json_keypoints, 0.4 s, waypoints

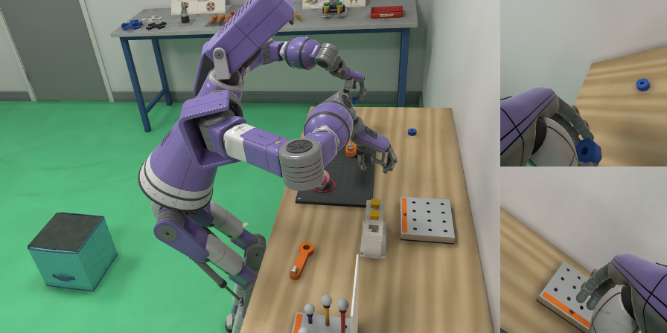R 489 -180 171, 0 0 -100, 97 -23 0, 45, tips 15 17 125, 24 77 125, 6 77 126, -10 40 66. L 526 328 137, 1 0 -100, -90 -44 -1, 22, tips 16 -28 124, 24 -66 125, 6 -65 125, -10 -42 56. Base. Camera 216 -1323 970, -6 83 -55, 99 -1 -12
{"right": {"points": [489.2, -179.3, 291.0, 457.0, -172.2, 171.1, 520.6, -187.3, 171.0], "thumb": [15.3, 16.7, 124.6], "index": [24.1, 77.1, 125.5], "middle": [6.1, 77.1, 125.5], "ring": [-10.3, 40.5, 65.7]}, "left": {"points": [524.8, 328.2, 257.2, 507.1, 318.7, 137.1, 545.3, 337.3, 137.5], "thumb": [15.6, -28.2, 124.1], "index": [24.4, -66.1, 125.1], "middle": [6.4, -65.3, 125.2], "ring": [-10.0, -42.3, 55.8]}, "base": [0.0, 0.0, 0.000]}

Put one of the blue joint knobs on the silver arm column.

{"right": {"points": [489.4, -179.5, 291.0, 457.4, -172.3, 171.1, 520.8, -187.4, 170.9], "thumb": [15.3, 16.6, 124.6], "index": [24.1, 77.2, 125.5], "middle": [5.9, 76.4, 125.5], "ring": [-10.3, 40.5, 65.8]}, "left": {"points": [499.9, 218.1, 294.2, 492.2, 207.4, 174.1, 507.9, 230.6, 174.3], "thumb": [17.7, -52.3, 115.4], "index": [22.3, -52.7, 121.2], "middle": [5.5, -53.9, 120.3], "ring": [-10.0, -42.4, 55.6]}, "base": [-0.2, -0.2, 0.000]}
